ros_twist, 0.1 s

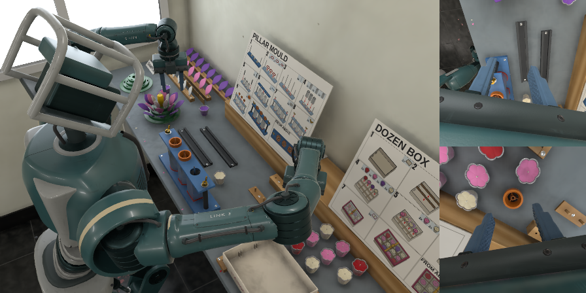R 547 -164 101, -1 0 -100, -72 69 0, 58. L 400 388 231, 0 -1 -100, 94 -34 0, 49. Base. Camera -9 -725 992, 35 66 -66, 88 -48 -1

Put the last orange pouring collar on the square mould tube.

right_twist: {linear: {x: 0.003, y: 0.003, z: -0.060}, angular: {x: 0.00, y: 0.00, z: 0.00}}
right_gripper: {position: 0.058}
left_twist: {linear: {x: 0.000, y: 0.000, z: 0.000}, angular: {x: 0.00, y: 0.00, z: 0.00}}
left_gripper: {position: 0.049}
cmd_vel: {linear: {x: 0.000, y: 0.000}, angular: {z: 0.00}}
